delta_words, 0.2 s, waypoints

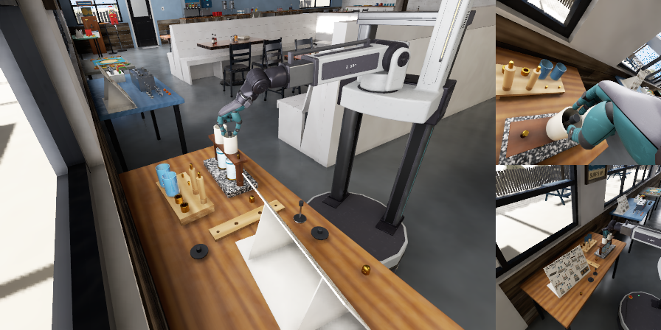R -91 441 955, -2 100 3, -97 -3 23, 30, tips 15 26 122, 24 72 123, 6 70 123, -8 29 71, -17 31 64. Base. Camera 683, -2 53 85, 100 4 0

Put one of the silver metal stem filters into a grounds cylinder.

R up 1 tipright 1 open 2t500498500i500499499m501501500r499501503l500501503 B500500500
